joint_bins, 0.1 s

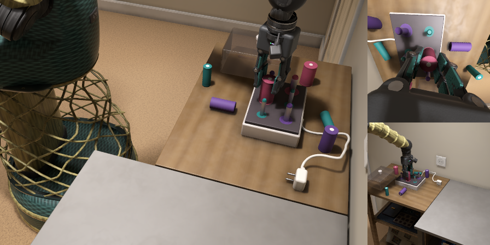R joints 148 -9 -9 102 17 -49 -83, 748 -231 115, -1 0 -100, -93 37 0, 36. Torso joints 477. Camera 685 -1052 700, -13 72 -68, 98 20 2

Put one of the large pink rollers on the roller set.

128 128 128 128 128 128 128 68 128
